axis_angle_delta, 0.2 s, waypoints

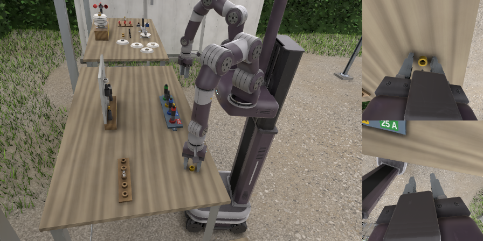R 298 -337 121, -1 0 -100, 55 -84 -1, 39. L 269 368 13, 1 0 -100, -97 23 0, 46. Base. Camera 386 1118 815, -5 -81 -59, -100 1 8

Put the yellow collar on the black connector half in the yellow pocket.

right position: 0.0 0.0 0.0
left position: -0.1 0.0 0.0; gripper: 0.6
base: 0.0 0.0 0.0
